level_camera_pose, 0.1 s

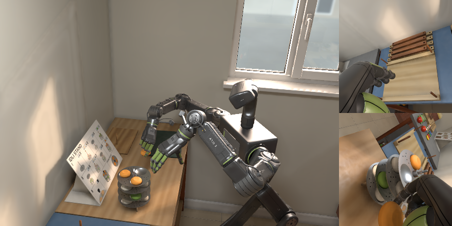R -95 1003 1516, -33 94 -2, 4 0 -100, 31, tips 15 15 125, 15 78 126, 7 44 67, -10 41 59, -21 40 54. L 16 772 1080, 0 100 0, 94 0 33, 96, tips 15 12 123, 21 -106 124, 4 -106 125, -13 -107 122, -28 -104 102. Base. Camera 1194, 1 45 89, 100 -3 0
R476751629467594498504500400031t500500500i500500500m500500500r500500500l500500500 L504693520500600500594500533096t500500500i500500500m500500500r500500500l500500500 B500500500

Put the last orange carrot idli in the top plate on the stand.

R475748613466594496511500401016t501506499i501494499l501500501
